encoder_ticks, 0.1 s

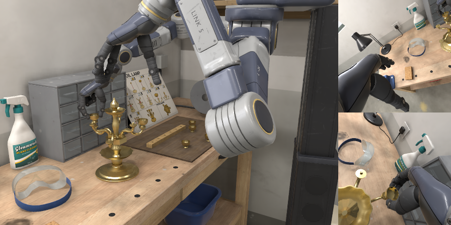R joints 13 91 -111 63 86 -39 29, 628 2 202, -5 1 -100, 88 48 -4, 27, tips 16 23 124, 24 66 126, 6 65 125, -10 43 56, -22 41 51. L joints -92 -66 147 123 82 -115 15, 322 374 413, 0 0 -100, -100 0 0, 96, tips 15 12 123, 21 -106 124, 4 -106 125, -13 -107 122, -28 -104 102. Torso joints 760. Base. Camera 47 1016 536, 27 -92 -28, -96 -28 0
2192,3081,786,2760,3023,1601,2380,27,16,23,124,24,66,126,6,65,125,-10,43,56,-22,41,51,1004,1292,3720,3453,2982,743,2223,96,15,12,123,21,-106,124,4,-106,125,-13,-107,122,-28,-104,102,760,0,0,2048

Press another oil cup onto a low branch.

2191,3081,786,2760,3023,1601,2380,12,18,45,119,22,52,121,6,58,122,-10,42,56,-21,41,51,1004,1292,3720,3452,2982,743,2223,96,15,12,123,21,-106,124,4,-106,125,-13,-107,122,-28,-104,102,760,0,0,2048
